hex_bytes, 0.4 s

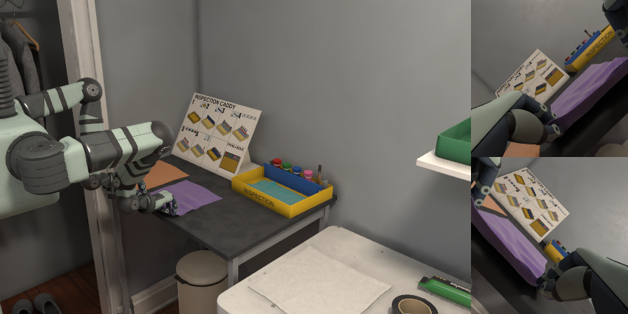R -222 728 1310, 28 85 43, 61 -51 61, 0, tips 11 33 105, 17 41 105, 2 42 106, -10 38 103. L -334 726 1429, 45 85 26, -62 51 -59, 0, tips 12 -33 105, 19 -43 106, 4 -42 106, -10 -38 103. Base. Camera 757, 0 38 93, 100 0 0

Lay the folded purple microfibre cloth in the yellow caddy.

7F893B71F8177E280EFFF8008008008008008008008008008008008008226C77197E780081FFFF800800800800800800800800800800800800800800800
